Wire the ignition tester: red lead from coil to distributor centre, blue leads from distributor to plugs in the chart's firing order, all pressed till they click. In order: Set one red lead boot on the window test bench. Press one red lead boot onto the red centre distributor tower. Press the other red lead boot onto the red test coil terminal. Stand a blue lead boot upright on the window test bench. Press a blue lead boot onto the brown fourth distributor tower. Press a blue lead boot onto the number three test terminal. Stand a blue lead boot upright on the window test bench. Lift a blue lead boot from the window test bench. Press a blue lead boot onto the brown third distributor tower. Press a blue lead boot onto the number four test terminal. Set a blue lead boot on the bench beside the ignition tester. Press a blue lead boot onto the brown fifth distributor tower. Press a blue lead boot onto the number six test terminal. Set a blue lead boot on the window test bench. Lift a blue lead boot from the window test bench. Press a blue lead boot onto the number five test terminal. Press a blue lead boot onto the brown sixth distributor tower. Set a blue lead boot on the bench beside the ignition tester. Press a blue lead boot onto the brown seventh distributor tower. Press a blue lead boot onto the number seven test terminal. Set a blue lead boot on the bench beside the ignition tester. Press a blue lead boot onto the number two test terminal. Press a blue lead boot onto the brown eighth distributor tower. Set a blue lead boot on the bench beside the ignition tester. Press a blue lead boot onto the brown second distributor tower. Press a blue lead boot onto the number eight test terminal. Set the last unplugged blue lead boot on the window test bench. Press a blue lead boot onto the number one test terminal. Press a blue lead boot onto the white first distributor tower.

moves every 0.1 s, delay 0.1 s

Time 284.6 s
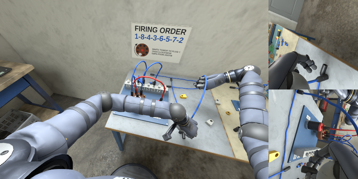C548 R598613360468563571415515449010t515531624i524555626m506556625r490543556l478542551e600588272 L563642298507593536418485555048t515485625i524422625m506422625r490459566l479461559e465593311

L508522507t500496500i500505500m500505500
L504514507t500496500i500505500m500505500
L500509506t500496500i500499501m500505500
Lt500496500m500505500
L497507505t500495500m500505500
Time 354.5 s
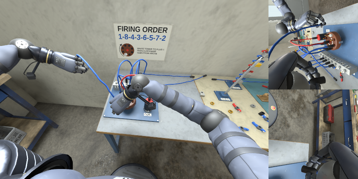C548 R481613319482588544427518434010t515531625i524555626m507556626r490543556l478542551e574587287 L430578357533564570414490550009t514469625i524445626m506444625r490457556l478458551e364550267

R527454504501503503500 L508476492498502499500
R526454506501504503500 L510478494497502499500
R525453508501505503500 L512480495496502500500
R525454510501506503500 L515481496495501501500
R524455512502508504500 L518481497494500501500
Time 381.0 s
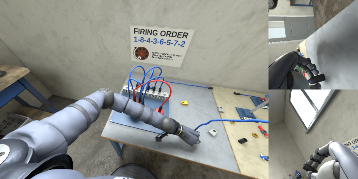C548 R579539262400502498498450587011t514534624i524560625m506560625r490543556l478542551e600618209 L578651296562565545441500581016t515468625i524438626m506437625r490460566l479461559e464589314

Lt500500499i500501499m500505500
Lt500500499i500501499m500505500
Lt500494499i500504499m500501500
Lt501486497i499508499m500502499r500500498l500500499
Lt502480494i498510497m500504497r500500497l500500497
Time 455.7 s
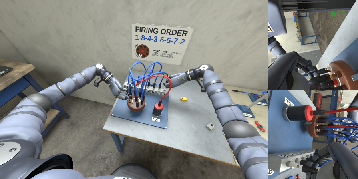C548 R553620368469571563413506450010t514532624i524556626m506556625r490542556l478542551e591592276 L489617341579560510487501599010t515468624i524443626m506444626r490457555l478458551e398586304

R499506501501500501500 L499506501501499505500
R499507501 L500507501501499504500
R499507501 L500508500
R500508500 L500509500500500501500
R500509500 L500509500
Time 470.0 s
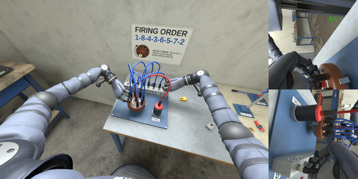C548 R553629369467570563414505449007t508532624i524552625m505556626r490543556l478542551e588595277 L489624343571570507486504599006t513462623i527440626m505441626r490458556l478458551e403586307

Rt512544479 L501505500t508460477r500499500
R500504503t510534486i497488494m500486492r500499502l500499501 Lt506470486i494519492m500517491r500500502l501501501
R500502501t508512496i500503498m501500497r501496504l501498505 L500503501t503492497i497505497m501503497r500501503l500501503
R501500499t507496500i500513500m501510500r500498508l501498507 L498501501500500500500t502509501i498494499m501493499r500502508l500502504
R502495495t507494500i499515500m501511500r500499507l501498507 L495496501t502512501i499493499m503491500r500501505l501502507
R504490489t507493501i499514501m501510501l500499505 L491491499t502513502i499494499m502492500l501502507
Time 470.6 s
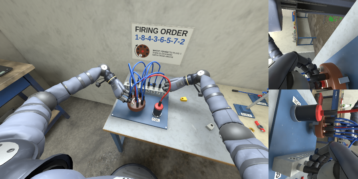C548 R554628367467571563414505450019t514530624i524563625m506564625r490540563l479540557e589595274 L488624342571570507486504599018t515468624i524435625m505435625r490459563l479460556e401586306

R505485485t502495500i500505500m500504500r500500502l500500504 L487485498t501507501i499497500m502495500r500500502l500501506
R507484481t500499500r500500501l500500501 L485482497t500502500m501499500r500500502l500500502
R510481477i500498500m500499500r500500501 L484478497t500499500i500501500m500501500
R511479473500499500500m500499500 L483475497i500501500r500500502l500500499
R511475470 L483471496r500501501
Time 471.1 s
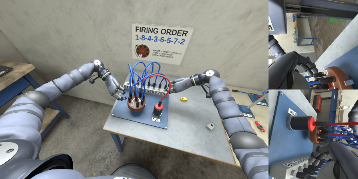C548 R558619356467571563414505449027t515526624i524567625m506568625r490540566l479539560e598598265 L480613341571570508486504599027t515474624i524432625m506432625r490459565l479461561e395581304

R511472467500499501500 L483468495r500501501e485483495
R511468466500498501500 L483467495
R511465467 L484466495
R510461468500498500500 L485463495
R509458471 L487461496
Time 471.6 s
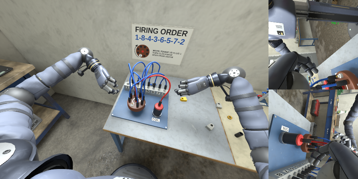C548 R564601338466570562415505447026t515526624i524567625m506568625r490540566l479539560e609597255 L471595339571570508486504599026t515474625i524433625m506432625r490460566l478461560e388573301

R506456477e516483496 L491460497
R502457485 L495460498
R497459497 L502462499e503487507
R492461508 L509465501e508487511
R485465520499501500500 L517470504e514490515
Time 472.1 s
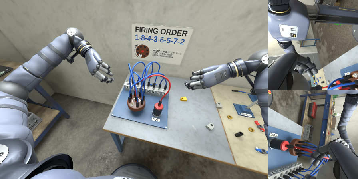C548 R564578333465570562415505447026t515526624i524567625m506568625r490540566l479539560e613587259 L470574338571570508486504599026t515474625i524433625m506432625r490460566l478461560e389566305

R481469529 L523474506
R478471536500501500500 L528477507
R477472538 L529479507
R479475534500502500500 L526482505
R483479528 L521485504
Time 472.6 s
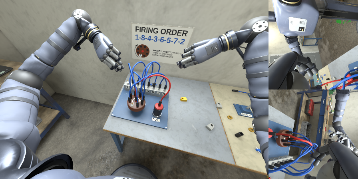C548 R553562351467571562414505449026t515526624i524567625m506568625r490540566l479539560e602574278 L484561341571570507486504599026t515474625i524433625m506432625r490460566l478461560e401562314

R487484520501501500500 L516488503
R491488514 L511491502500501500500
R496494507 L506494501
R499498502 L502498500
hold
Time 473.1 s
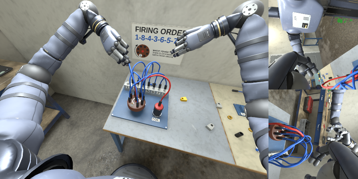C548 R548557358467571563414505449026t515526624i524567625m506568625r490540566l479539560e597568283 L489557342571570506487504599026t515474625i524433625m506432625r490460566l478461560e406560317

hold
hold
hold
L500499499
hold
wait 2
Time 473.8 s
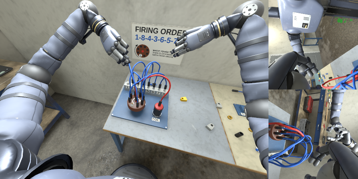C548 R549557358467571563414505449026t515526624i524567625m506568625r490540566l479539560e597568283 L489557342571570507487504599026t515474625i524433625m506432625r490460566l478461560e406560317

Re505495498
Re513488494
Re517483492
Re517481491
Re516479491
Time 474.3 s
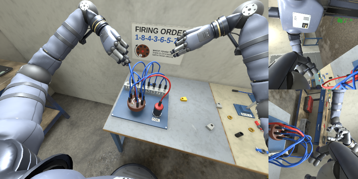C548 R549557358467571563414505449026t515526624i524567625m506568625r490540566l479539560e603561280 L489557342571570507487504599026t515474625i524433625m506432625r490460566l478461560e406560317

Re514480491
Re512479492
R500499500500500500500e510478493
Re509479492 Le498498499
hold
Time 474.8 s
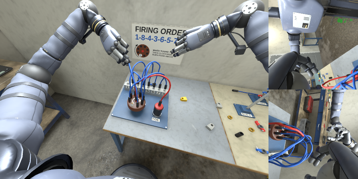C548 R549557358468571563414505450026t515526624i524567625m506568625r490540566l479539560e610550276 L489557342571570507487504599026t515474625i524433625m506432625r490460566l478461560e406560317

Re502493498
hold
hold
hold
hold
B500500503
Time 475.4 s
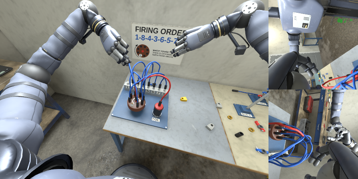C548 R549557358467571563414505450026t515526624i524567625m506568625r490540566l479539560e610548275 L489557342571570507487504599026t515474625i524433625m506432625r490460566l478461560e406559317

B501500508
B502500515
B503500523
L498501501 B503500530
R498500500 L498500500 B504500536
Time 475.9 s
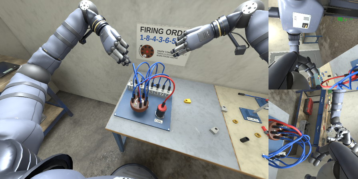C548 R549557358467571563414505449026t515526624i524567625m506568625r490540566l479539560e610548275 L489557342571570507487504599026t515474625i524433625m506432625r490460566l478461560e406559317

B505500542
R499500500 B505500548
B506500553
L499500500 B507500558
L499500500500499500500 B507500564
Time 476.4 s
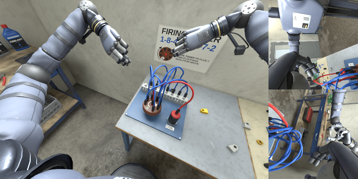C548 R548557358467571563414505449026t515526624i524567625m506568625r490540566l479539560e610548275 L489557342571570507487504599026t515474625i524433625m506432625r490460566l478461560e406559317

R499500500 B507501569
R498499500 L498500499 B508501572
B509501575
B509501578
B509501581
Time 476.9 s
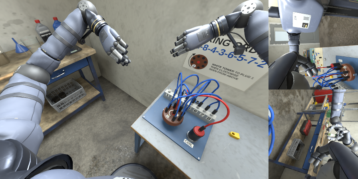C548 R548557358467571563414505449026t515526624i524567625m506568625r490540566l479539560e610548275 L489557342571570507486504599026t515474625i524433625m506432625r490460566l478461560e405559317

B509501583
B510501584
B510501585
B510501585
B509501585
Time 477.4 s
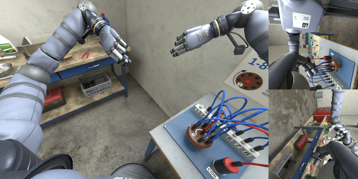C548 R548557358467571563414505449026t515526624i524567625m506568625r490540566l479539560e610548275 L489557342571570507486504599026t515474625i524433625m506432625r490460566l478461560e405559317

B509501584
B509501582
B509501580
B509501577
B508501574
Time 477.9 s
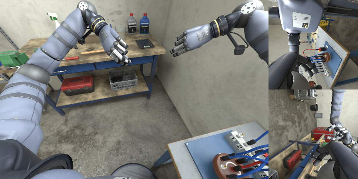C548 R548557358467571563414505449026t515526624i524567625m506568625r490540566l479539560e610548275 L489557342571570507486504599026t515474625i524433625m506432625r490460566l478461560e405559317

B508501570
B507501567
B507501562
B506501557
R501500499 B506501551
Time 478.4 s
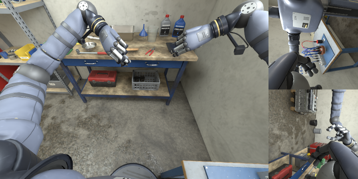C548 R548557358467571563414505449026t515526624i524567625m506568625r490540566l479539560e610548275 L489557342571570507486504599026t515474625i524433625m506432625r490460566l478461560e405560317

B505501546
B504501540
L501500500 B504501533
R501499499 B503501527
L502500500 B502501520
